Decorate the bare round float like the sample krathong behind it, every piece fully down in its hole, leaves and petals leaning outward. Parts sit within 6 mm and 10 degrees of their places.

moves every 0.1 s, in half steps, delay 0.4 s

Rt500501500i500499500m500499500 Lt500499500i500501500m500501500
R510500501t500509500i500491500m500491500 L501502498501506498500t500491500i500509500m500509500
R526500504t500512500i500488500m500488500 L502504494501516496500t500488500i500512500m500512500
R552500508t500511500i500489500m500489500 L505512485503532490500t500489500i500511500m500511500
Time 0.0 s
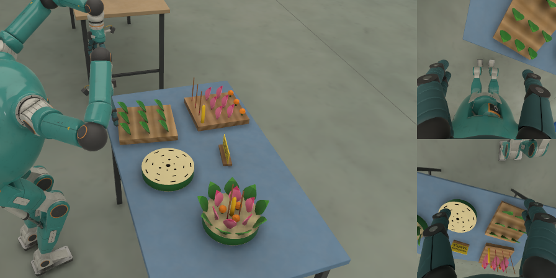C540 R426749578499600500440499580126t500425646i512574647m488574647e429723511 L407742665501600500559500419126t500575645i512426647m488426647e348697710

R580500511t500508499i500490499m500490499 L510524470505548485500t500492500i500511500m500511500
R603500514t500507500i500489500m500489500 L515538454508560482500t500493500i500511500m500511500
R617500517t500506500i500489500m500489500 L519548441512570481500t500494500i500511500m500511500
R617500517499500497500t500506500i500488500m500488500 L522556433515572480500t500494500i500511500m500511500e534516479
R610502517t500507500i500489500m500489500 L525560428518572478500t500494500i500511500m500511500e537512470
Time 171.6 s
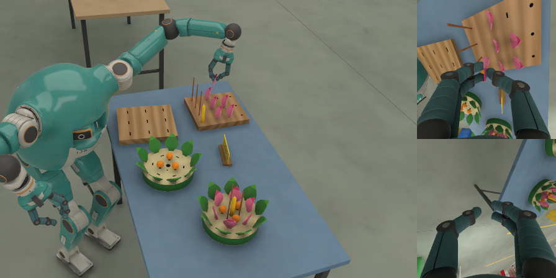C540 R412753455540591509571463560017t500482646i512516646m488517646e327737469 L535760666479598500597521492000t500507645i512489646m488489646e480718696

L458508383499526497500
L457510385499526497500e549512446
L457512385499526497500e552514437
L458512383499526497500e554516425
L459518386498526499500e552520418
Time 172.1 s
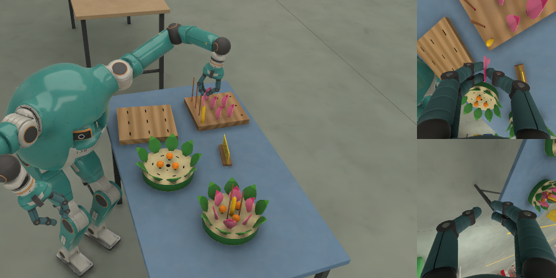C540 R412753455540591509571463560017t500482646i512516646m488517646e327737469 L524761634482598504593518467000t500507645i512489646m488489646e488720690

L459516386499526497500e547514408
L457518385499528497500
L459518386501528498500e533506393
L459522386501528498500e523500390
L459524386499528497500e513496389
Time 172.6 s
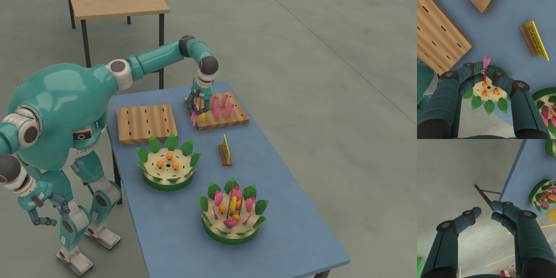C540 R412753455540591509571463560017t500482646i512516646m488517646e327738469 L513765603486599507582515445000t500507645i512489646m488489646e502725671

L459528388501532498500e503494385
L461532393501534498500e496502387
L467538407501534498500e492514401
L475546429500530500500e492520422
L486544460500520500500
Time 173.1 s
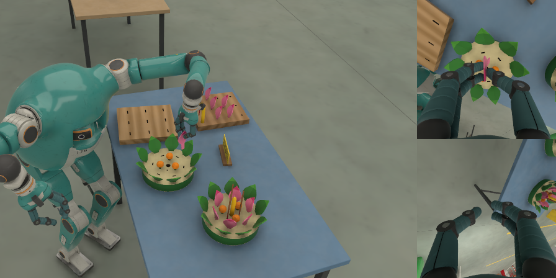C540 R412753455540591509571463560017t500482646i512516646m488517646e327737469 L502771571491599511564515425000t500507645i512489646m488489646e510726641

L494536486500510500500
L501522498
L500506500
L500500500498500499500
hold
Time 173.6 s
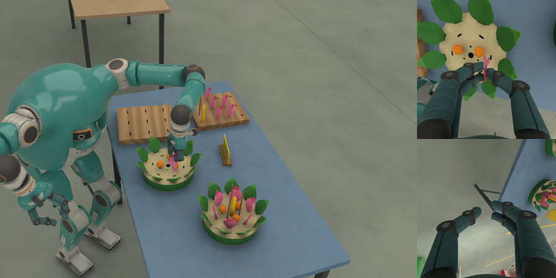C540 R412753455540591509571463560017t500482646i512516646m488517646e327737469 L495781552495599515543516411000t500507645i512489646m488489646e509729617

hold
hold
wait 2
L500506500
L500514500
L500518500
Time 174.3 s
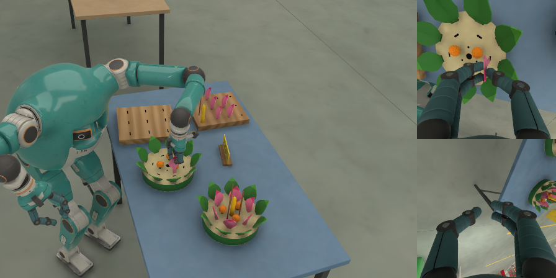C540 R412753455540591509571463560017t500482646i512516646m488517646e327738469 L495783552495599514542515411000t500507645i512489646m488489646e509731617

L500518500
L500520500
L500520500
L500512500
hold
hold
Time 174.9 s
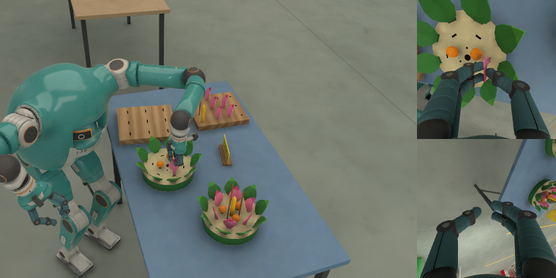C540 R412753455540591509571463560017t500482646i512516646m488517646e327738469 L496787552495599514542515411000t500507645i512489646m488489646e509732617

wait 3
L502504494
L503508490
L503512490
L504514493
L504516495
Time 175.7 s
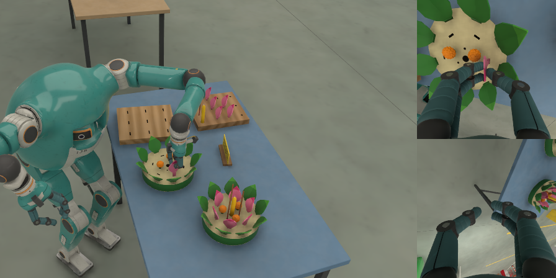C540 R412753455540591509571463560017t500482646i512516646m488517646e327738469 L495789552495599514542515411000t500507645i512489646m488489646e509734618

L501514498t500494497i500506498m500506498
L500510500t500498499i500502499m500502499
Lt500501500i500499500m500499500
Lt500502500i500498500m500498500
Lt500503500i500496500m500496500
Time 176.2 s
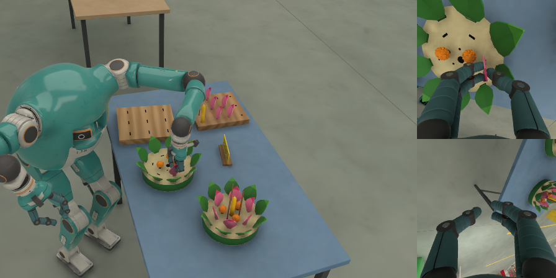C540 R412753455540591509571463560017t500482646i512516646m488517646e327738469 L496793550495599515542515411001t500507645i512489646m488489646e509736616

L500502500t500504500i500495500m500495500
Lt500507500i500495500m500495500
Lt500506500i500498500m500498500
hold
L501488496t500502500
